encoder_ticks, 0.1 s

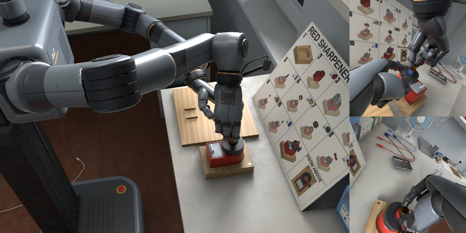R joints 106 62 -107 103 98 -103 162, 560 -271 996, 1 0 -100, -30 -95 0, 4, tips 16 32 123, 25 60 124, 6 45 63, -14 42 57. L joints 53 31 -60 86 -85 25 -145, 504 -199 969, -36 -80 -47, -91 41 0, 0, tips 35 -77 94, 29 -110 121, 6 -40 65, -13 -37 60. Torso joints 623. Base. Camera 389 -865 1690, 3 70 -71, 99 -12 -7
3254,2750,831,3218,3166,877,3891,4,16,32,123,25,60,124,6,45,63,-14,42,57,2655,2405,1360,3025,1086,2335,398,0,35,-77,94,29,-110,121,6,-40,65,-13,-37,60,623,0,0,2048

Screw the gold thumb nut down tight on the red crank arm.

3254,2751,831,3219,3166,877,3889,0,19,37,122,24,56,123,6,45,63,-13,42,57,2655,2405,1360,3025,1085,2335,399,0,35,-77,94,29,-109,121,6,-40,65,-13,-37,60,623,0,0,2048
